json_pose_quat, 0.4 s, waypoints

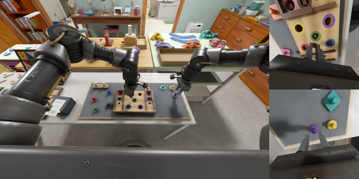R 522 -317 78, 0 0 -100, 100 1 0, 32. L 470 27 93, 0 0 -100, -91 42 0, 13. Base. Head 1 53. Camera 124 1 623, 60 1 -80, 2 -100 0
{"right": {"position": [0.522, -0.317, 0.078], "rotation": [0.001, 0.704, 0.710, -0.001], "gripper": 0.032}, "left": {"position": [0.470, 0.027, 0.093], "rotation": [0.002, -0.539, 0.843, -0.001], "gripper": 0.013}, "base": [0.000, 0.000, 0.000], "head": [0.015, 0.926]}

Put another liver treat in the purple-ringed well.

{"left": {"position": [0.421, -0.021, 0.088], "rotation": [0.001, -0.668, 0.744, 0.000], "gripper": 0.011}}
